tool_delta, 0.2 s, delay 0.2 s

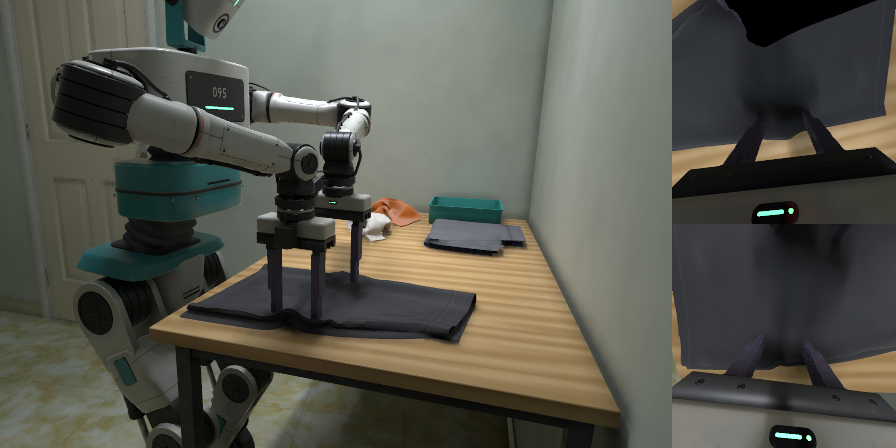R -65 322 738, 0 100 0, 92 0 -40, 68. L 6 304 893, 0 100 0, -92 0 40, 69. Base. Camera 1120, 0 22 98, 100 -2 0

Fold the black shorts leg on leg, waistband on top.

R488501501500500500502 L514500514500500500500 B500500500
